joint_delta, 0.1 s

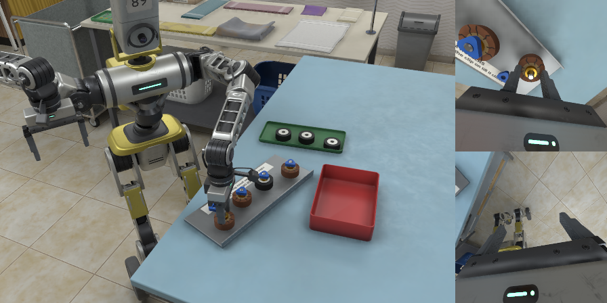R joints -7 129 29 107 132 -94 31, 345 -312 281, 0 0 -100, 0 -100 0, 110. L joints 105 2 -123 55 -59 74 -87, 554 33 60, 0 0 -100, 75 -66 0, 40. Torso joints 375. Base. Camera 1339 -310 891, -73 34 -59, 45 89 -5

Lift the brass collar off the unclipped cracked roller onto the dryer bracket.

L500500500500501500505460 B500500500
